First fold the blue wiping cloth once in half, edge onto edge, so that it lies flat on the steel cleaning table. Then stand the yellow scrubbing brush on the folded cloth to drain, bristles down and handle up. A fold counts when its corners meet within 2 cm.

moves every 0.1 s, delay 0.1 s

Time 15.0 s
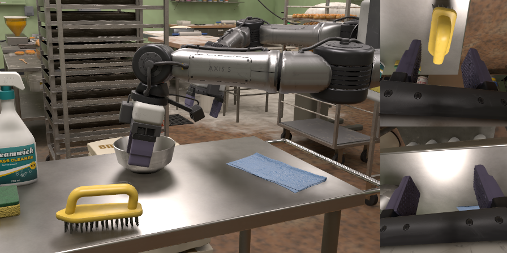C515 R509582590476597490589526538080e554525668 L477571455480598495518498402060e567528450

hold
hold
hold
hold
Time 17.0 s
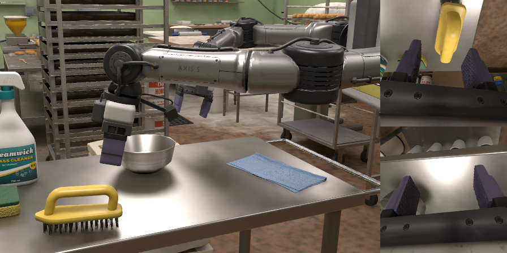C515 R500582590476597491590526535080e548525667 L463571457480598496514499401060e554528448

hold
L496503498500499503500
L493506495499499506500
L487511491499498510500
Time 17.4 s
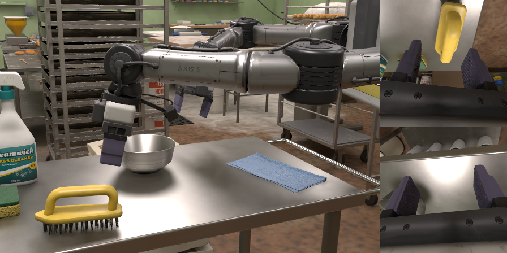C515 R500582590476597491590526535080e548525667 L463572457478597496514499401060e554528448

L481515489498497514497
L478521487498496516500
L477524488498497515500
L479528491499498510500
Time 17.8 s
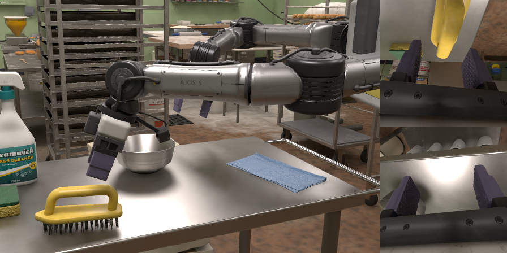C515 R500582590476597491590526535080e548525667 L456578452462592492519499402060e555533447

L482528495500499504488
L486523498
L491516499
L496508499
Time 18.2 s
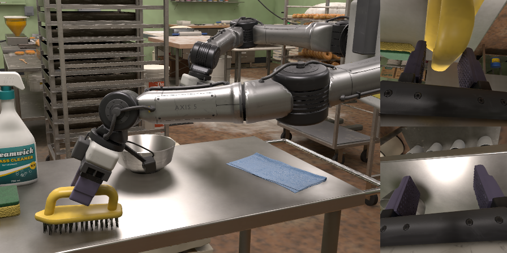C515 R500582591476597491590526535080e548525667 L448589449454589491520500402048e551539457

hold
hold
L500500500499500500460
L500500501500500500460
